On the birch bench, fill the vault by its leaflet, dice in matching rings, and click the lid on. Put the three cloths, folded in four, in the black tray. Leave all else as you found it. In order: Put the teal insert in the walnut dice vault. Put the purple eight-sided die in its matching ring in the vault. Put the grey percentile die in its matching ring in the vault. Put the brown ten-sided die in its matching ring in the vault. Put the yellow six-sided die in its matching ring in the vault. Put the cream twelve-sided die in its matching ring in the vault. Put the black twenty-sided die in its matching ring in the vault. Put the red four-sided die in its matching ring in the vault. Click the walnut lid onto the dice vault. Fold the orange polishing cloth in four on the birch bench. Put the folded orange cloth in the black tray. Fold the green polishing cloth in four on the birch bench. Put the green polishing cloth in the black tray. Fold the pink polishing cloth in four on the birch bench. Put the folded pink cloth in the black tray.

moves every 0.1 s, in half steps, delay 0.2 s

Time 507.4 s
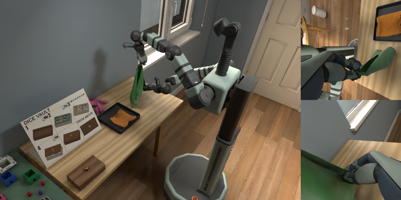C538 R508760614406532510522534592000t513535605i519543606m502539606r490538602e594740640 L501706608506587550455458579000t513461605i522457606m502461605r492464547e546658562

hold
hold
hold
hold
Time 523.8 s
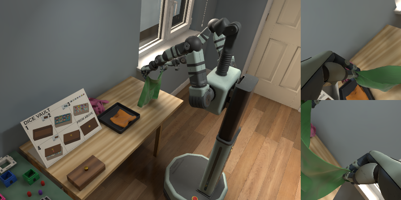C538 R539737643470595509413469539000t512536605i519542605m502539606r490538602e619644642 L511728604501600505586502448000t513460604i522457606m502461605r492464547e567636545

R507482507498508487500 L505502497499512506500
R506482505497506485500 L502502496499514506500
R505484507497506485500 L503504498499514506500
R505486507498506490500 L503502498501510504500
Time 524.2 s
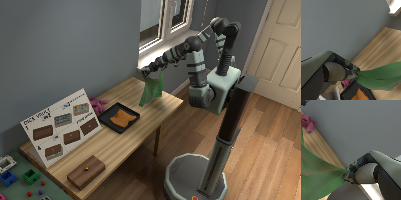C538 R541733645479598508413478544000t512536605i519542606m502539606r490538602e621641638 L512729604497600506580506441000t513460604i522457606m502461605r492464547e566635544

R505490504500504493500 L503502498501506504500
hold
R502496499
hold
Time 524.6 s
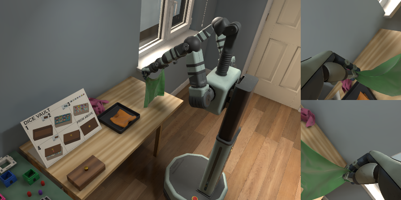C538 R542730646488599507413486548000t512536605i519542606m502539606r490538602e622639636 L512730604494600506575509435000t513460604i522457606m502461605r492464547e565635544

hold
hold
hold
hold
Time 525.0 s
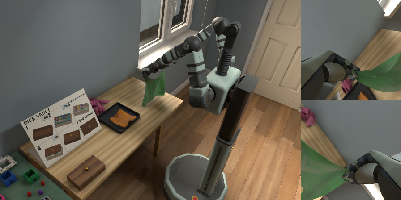C538 R542730647488599507413486548000t512536605i519542606m502539606r490538602e622639635 L512730604493600506575509435000t513460604i522457606m502461605r492464547e566636544

hold
hold
hold
hold
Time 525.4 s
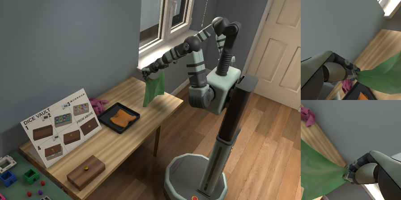C538 R542730647488599507413486548000t512536605i519542606m502539606r490538602e622639635 L512730604493600506575509435000t513460604i522457606m502461605r492464547e566636544

hold
hold
hold
hold
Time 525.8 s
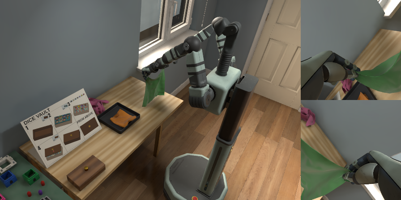C538 R542730647488599507413486548000t512536605i519542606m502539606r490538602e622639635 L512730604493600506575509435000t513460604i522457606m502461605r492464547e566636544

hold
hold
hold
hold
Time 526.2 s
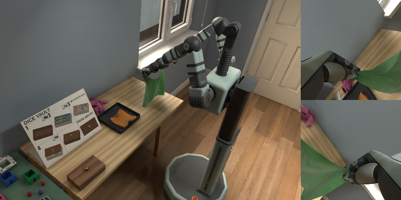C538 R542730647488599507413486548000t512536605i519542606m502539606r490538602e622639635 L512730604493600506575509435000t513460604i522457606m502461605r492464547e566636544

hold
hold
hold
hold
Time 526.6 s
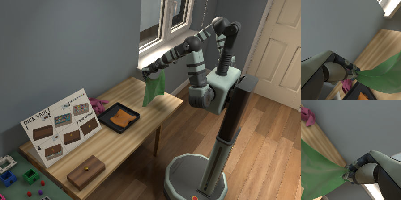C538 R542730647488599507413486548000t512536605i519542606m502539606r490538602e622639635 L512730604493600506575509435000t513460604i522457606m502461605r492464547e566636544

R505500497496502501500 L504500495500500497500
R508500494494502502500 L507500493502500496500
R511502492491500501500 L509502489505500494500
R513502491491500501500 L511502488507500493500
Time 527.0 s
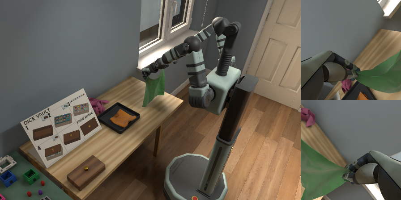C538 R542730646488599505414487549000t512536605i519542606m502539606r490538602e623639636 L512730604495600506575508435000t513460604i522457606m502461605r492464547e565635543

R513502491491500501500 L511504488506500491500
R513502491490500502500 L511504488506500491500
R514504492488500501500 L511504488506500491500
R514504492488500501500 L511504488506500491500
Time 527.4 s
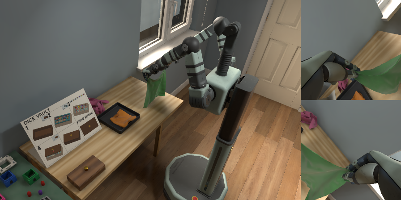C538 R544731645487599499414489550000t512536605i519542606m502539606r490538602e625640638 L514731602500599511576507435000t512460604i522457606m502461605r492464547e563635540

R514502492490500502500 L511504488506500491500
R513502491490500502500 L512504486506500491500
R513502491490500502500 L512502486506500491500
R513504491488502501500 L511502488507500493500
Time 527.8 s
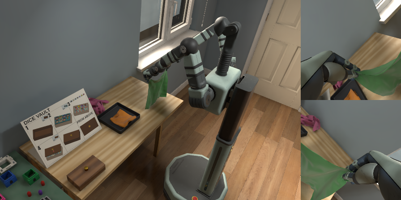C538 R547732643485598491414492551000t512536605i519542606m502539606r490538602e629641642 L517732600507599515576504435000t512460604i522457606m502461605r492464547e560635536

R513504491488502501500 L511504488507500493500
R513504491490500502500 L511504488506500491500
R514502492490500502500 L511504488508500490500
R514502492490500502500 L511504488508500490500
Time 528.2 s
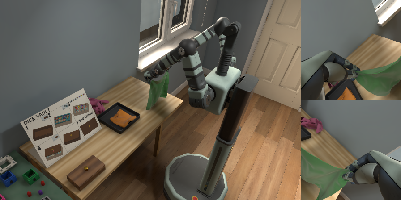C538 R550733641484597482415495552000t512536605i519542606m502539606r490538602e632642645 L519733598513597520577503436000t512460604i522457606m502461605r492464547e558635532

R513504491490500502500 L511506488506500491500
R511506492491500501500 L509508489505500494500
R509510496491500501500 L506512491504500495500
R505514497493500500500 L503516493502498496500
